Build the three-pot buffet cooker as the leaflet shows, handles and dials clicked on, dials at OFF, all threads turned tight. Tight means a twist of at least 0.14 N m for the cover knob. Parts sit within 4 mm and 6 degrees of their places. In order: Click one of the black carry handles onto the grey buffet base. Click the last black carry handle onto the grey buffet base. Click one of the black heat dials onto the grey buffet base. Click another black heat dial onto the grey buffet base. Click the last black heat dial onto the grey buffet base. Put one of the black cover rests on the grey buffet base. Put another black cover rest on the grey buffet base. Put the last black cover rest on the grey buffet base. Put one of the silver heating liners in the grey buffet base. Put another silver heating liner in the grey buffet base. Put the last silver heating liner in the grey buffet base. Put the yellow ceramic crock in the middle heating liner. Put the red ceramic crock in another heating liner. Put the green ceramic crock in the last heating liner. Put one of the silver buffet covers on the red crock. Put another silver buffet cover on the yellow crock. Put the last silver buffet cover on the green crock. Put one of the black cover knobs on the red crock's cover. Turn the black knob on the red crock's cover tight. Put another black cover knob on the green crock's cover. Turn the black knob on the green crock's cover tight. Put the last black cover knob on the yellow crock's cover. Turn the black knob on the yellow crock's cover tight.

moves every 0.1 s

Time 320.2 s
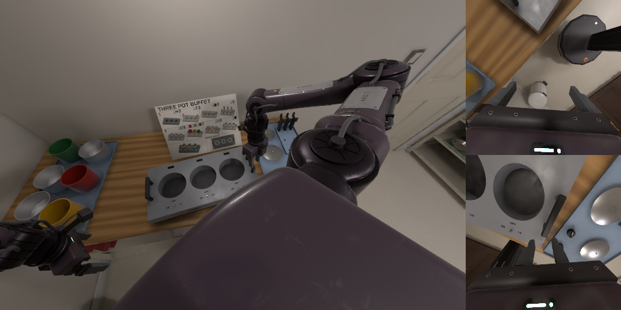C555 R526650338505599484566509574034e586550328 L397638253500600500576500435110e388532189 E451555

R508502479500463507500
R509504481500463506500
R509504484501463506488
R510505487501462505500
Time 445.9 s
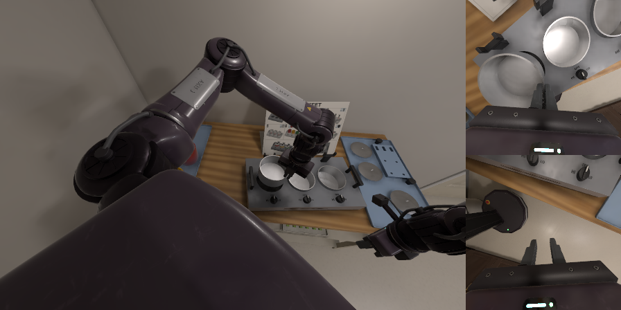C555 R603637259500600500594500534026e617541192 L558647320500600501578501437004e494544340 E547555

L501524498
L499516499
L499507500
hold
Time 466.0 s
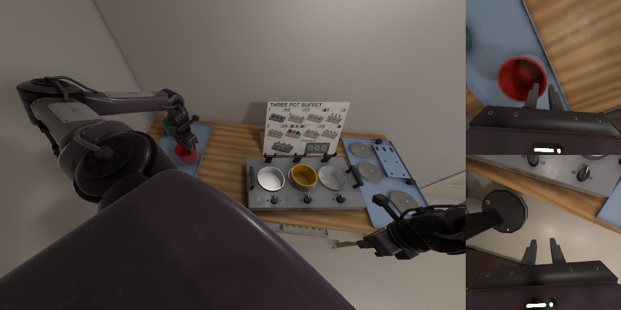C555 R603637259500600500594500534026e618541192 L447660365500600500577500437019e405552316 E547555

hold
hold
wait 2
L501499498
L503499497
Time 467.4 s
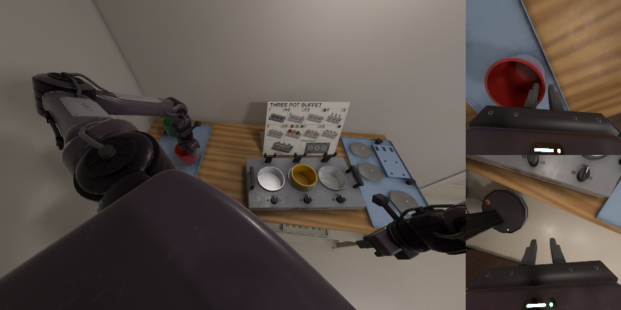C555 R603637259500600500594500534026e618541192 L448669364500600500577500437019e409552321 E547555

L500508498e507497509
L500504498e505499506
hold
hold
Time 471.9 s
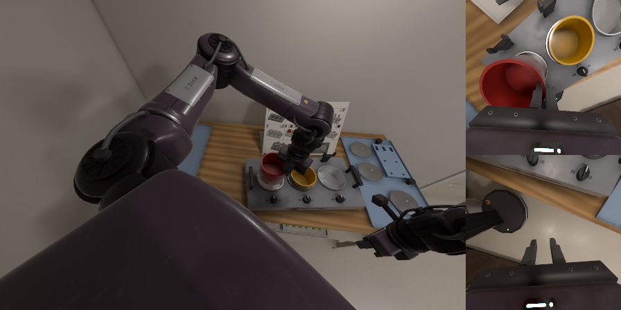C555 R603638259500600500594500534026e616541192 L556643321500600500576500435005e490542342 E547555

L504517498e513512496
L499510500e508506497
L498503500e505502498
Le503501499
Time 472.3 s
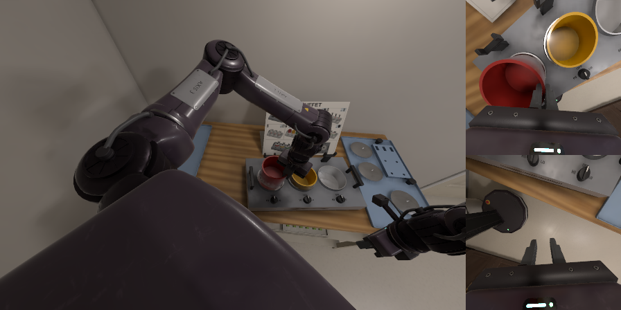C555 R603637259500600500594500534026e617541192 L557647321500600500576500435005e493545341 E547555

hold
hold
hold
hold
L497498501
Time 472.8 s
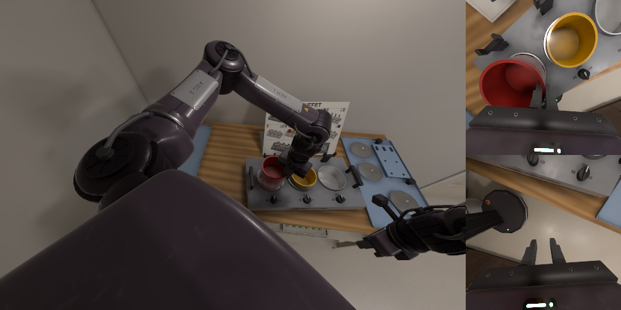C555 R603638259500600500594500534026e617541192 L557647321500600500576500435005e493545341 E547555

hold
hold
hold
L499503498
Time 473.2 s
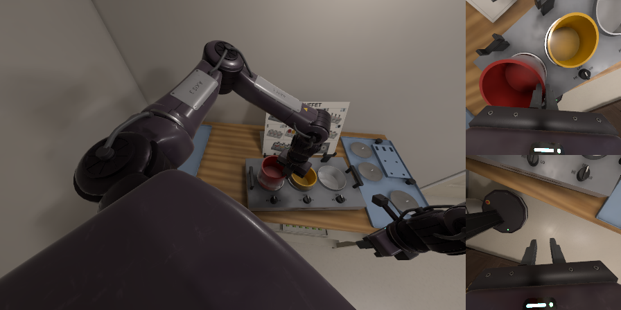C555 R603638259500600500594500534026e617541192 L556647321500600500576500435005e492545341 E547555

L499507498
L498508499
L498506500
L498504499
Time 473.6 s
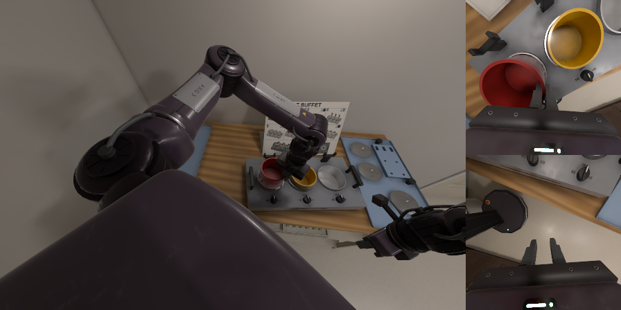C555 R603638259500600500594500534026e617541192 L556651321500600500576500435005e493547341 E547555

L498503499
L499502499
hold
hold
hold
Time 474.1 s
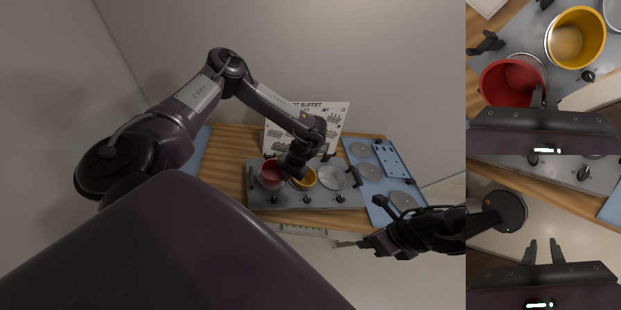C555 R603638259500600500594500534026e617541192 L556653321500600500576500435005e494548341 E547555

L498505500
L498513500
L498518499
L499519500
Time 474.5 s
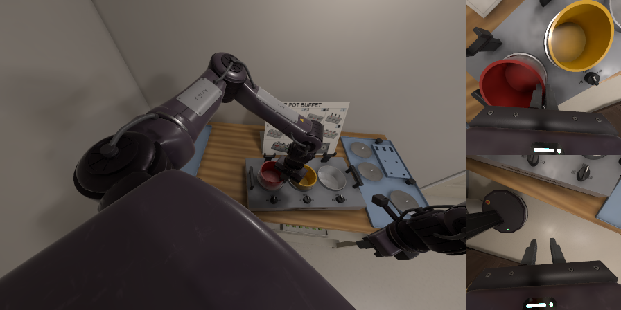C555 R603638259500600500594500534026e617541192 L556659321500600500576500435005e495552340 E547555

L499516500
L498511499
L498507499
L498506499500500500514
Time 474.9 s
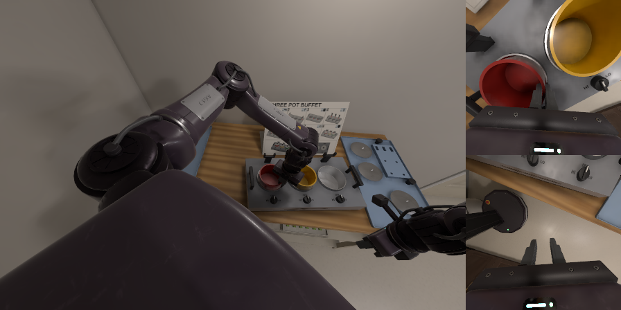C555 R603638259500600500594500534026e617541192 L556665321500600500576500435005e496555339 E547555

L499503500
hold
hold
hold
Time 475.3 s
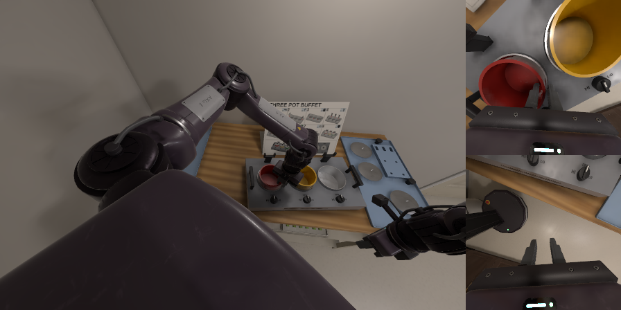C555 R603638259500600500594500534026e617541192 L556666321500600500576500435019e497556339 E547555

hold
hold
hold
L498489499e502491500
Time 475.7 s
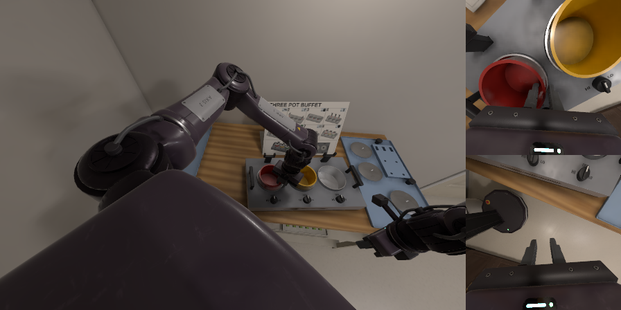C555 R603638259500600500594500534026e617541192 L556666321500600500576500435019e496556339 E547555

L498479500e499486502
L496475503
L491475507
L482477518501500500500
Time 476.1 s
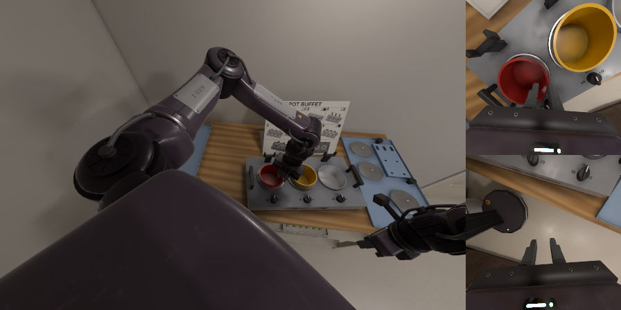C555 R603637259500600500594500534026e617541192 L554654324500600501576500435019e492548341 E547555

L471481529502500499500
L461486538502500498500
L456490542
L454495543502500499500e453493505
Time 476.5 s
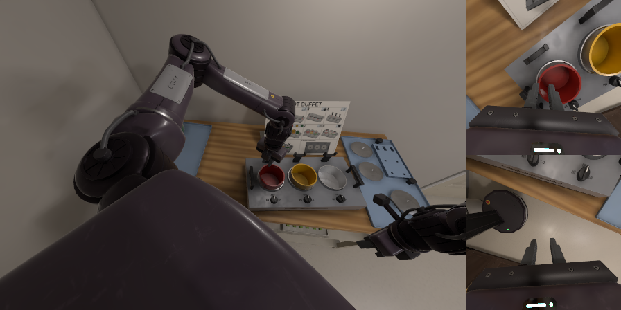C555 R603637259500600500594500534026e617541192 L537648341502600503576500435019e473544346 E547555

L454498542502500498500e454493501
L454500540502500498500e450504498
L453501540502499498500e452511495
L451501540503499499500
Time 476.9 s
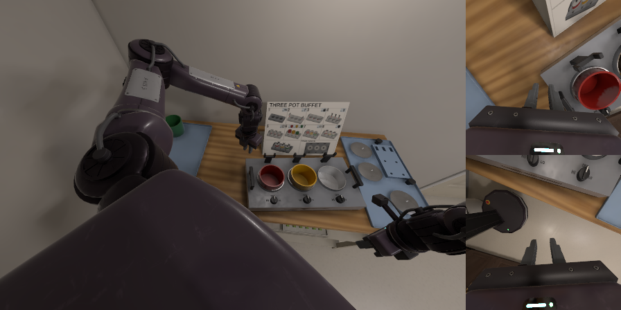C555 R603638259500600500594500534026e617542192 L516650360505600506577500436019e450546345 E547555

L451501539503500499500
L451501537502500498500e461508487
L449500536502500498500
L448500534503500499500
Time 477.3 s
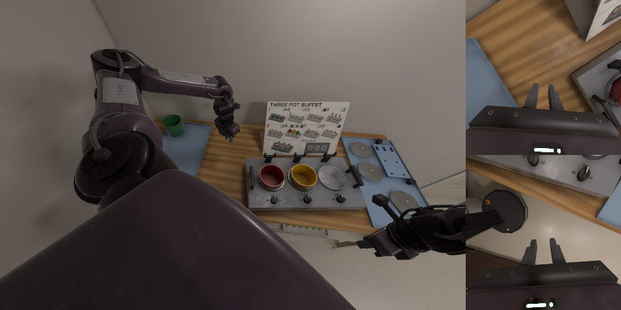C555 R603637259500600500594500534026e617541192 L494650377508599510577500436019e431548338 E547555

L449499533503500499500
L449498532502499498500
L448497532502499498500
L447497531503500499500
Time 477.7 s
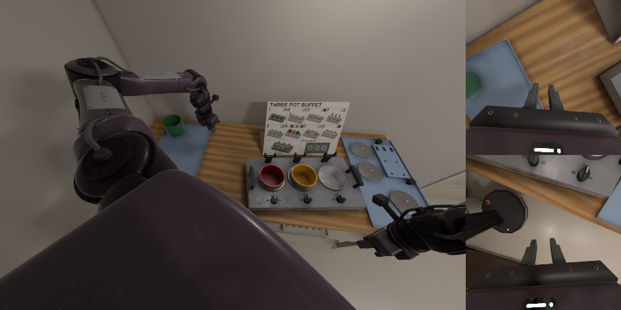C555 R603637259500600500594500534026e618541192 L471650392511599513577500436019e421550332 E547555

L447497530503500499500
L446498528503500498500
L445499527503500498500
L444500526
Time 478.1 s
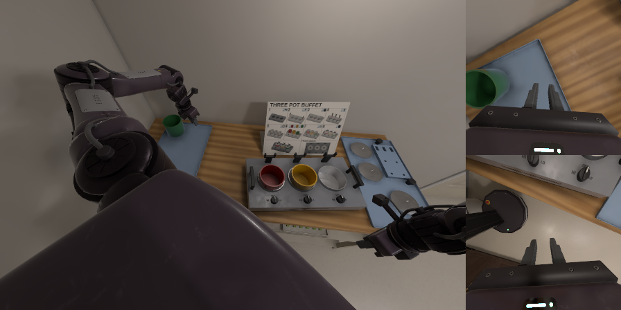C555 R603637259500600500594500534026e618541192 L446650406514598516577500436019e417550328 E547555

L446502525502499499500
L450506523503499498500
L454509519
L462512515502500499500
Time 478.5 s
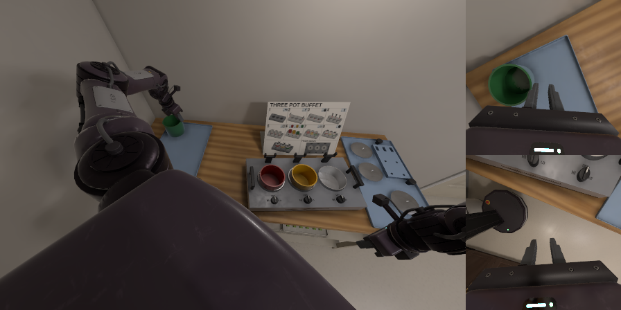C555 R604637259500600500594500534026e618541192 L425654416516597519577499437019e423552332 E547555

L472513511
L483513505
L492511500501500500500
L497506498
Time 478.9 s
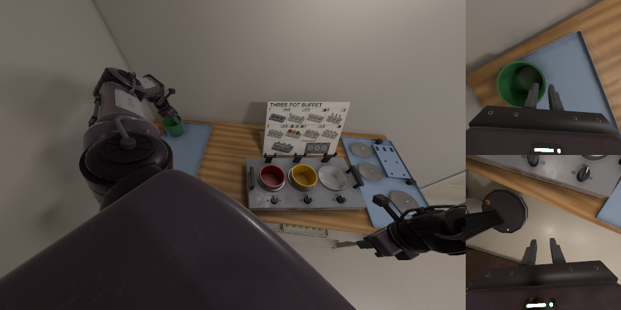C556 R603637259500600500594500534026e618541191 L418660418517597519577500436019e428557335 E547555

hold
hold
hold
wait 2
L501498498
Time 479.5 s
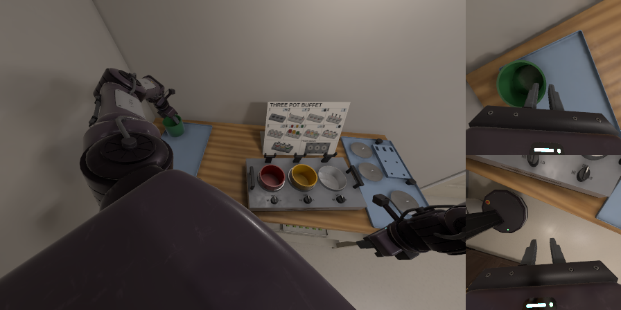C556 R603637259500600500594500534026e618541192 L418660419517597520577500437019e428558336 E547555

L501497497
hold
hold
hold
L501506496
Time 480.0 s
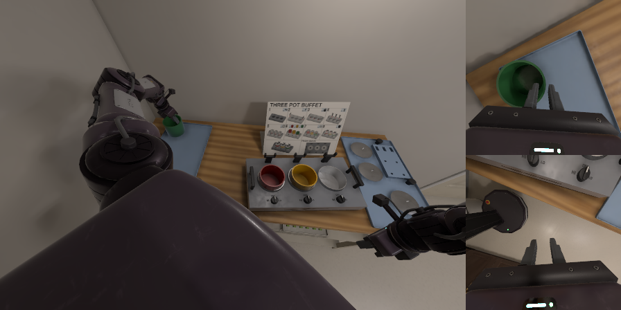C555 R603637259500600500594500534026e618541192 L418660418516597520577500437019e428557336 E547555

L502513494
L502517495
L501517497
L500513498
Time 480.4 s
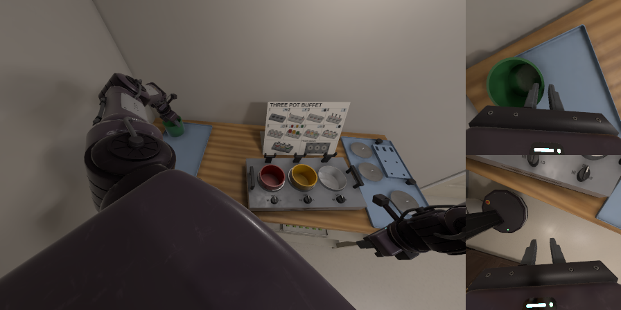C555 R603637259500600500594500534026e618541192 L418667417516597520577500437019e430562336 E547555

L500508498
L500506498
L501504498
hold
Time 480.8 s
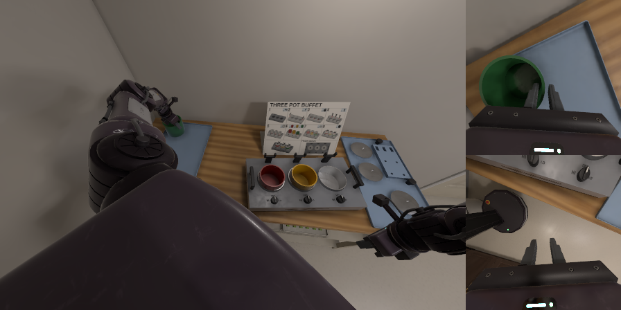C556 R603637259500600500594500534026e618541192 L419671417517597520577500437019e432566336 E547555

L500499498
L500499498500500500480
hold
hold
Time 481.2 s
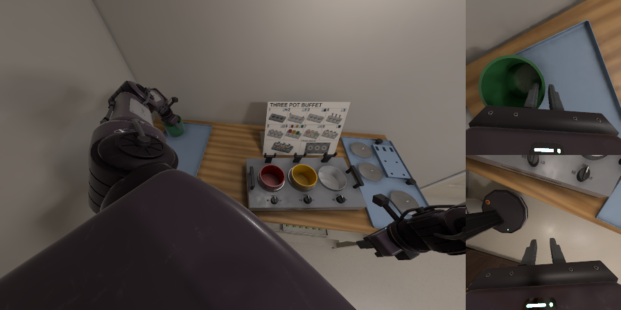C555 R603637259500600500594500534026e618541192 L418671417517597519577500437019e432566336 E547555

hold
hold
hold
L501497497
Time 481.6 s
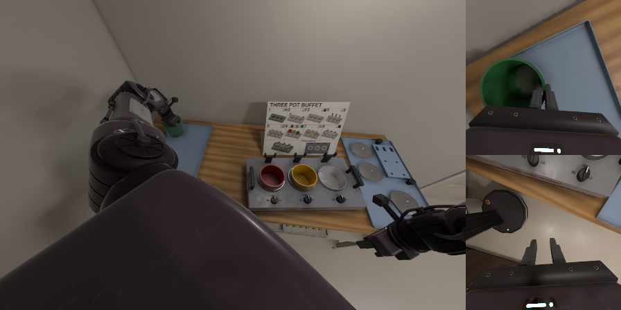C555 R603637259500600500594500534026e618541192 L418671417516597520577500437006e432566336 E547555

L501490498
L500481498
L498474499
L499471497
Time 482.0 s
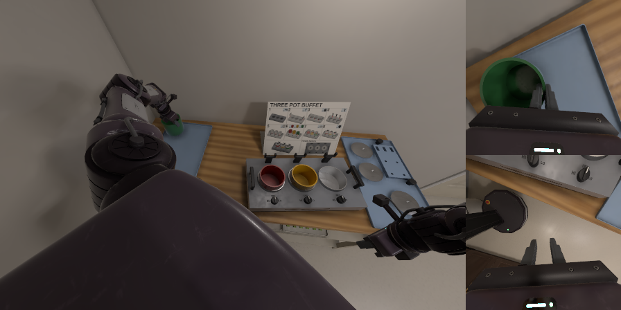C556 R604637259500600500594500534026e618541191 L419665417517597519577499437006e429560335 E547555

L500475497
L500483498
L501492498
L500496499
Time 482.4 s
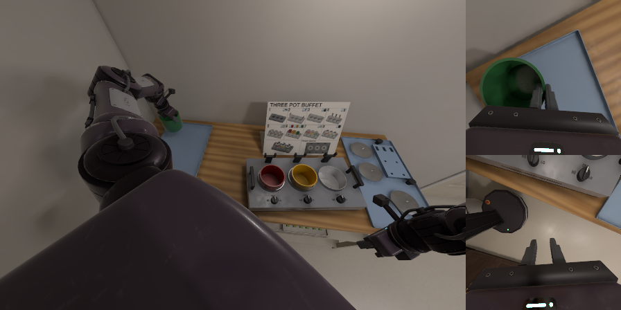C556 R604637259500600500594500534026e618541191 L419659417517597519577499437006e427556335 E547555

L499497499501500501500
hold
hold
hold
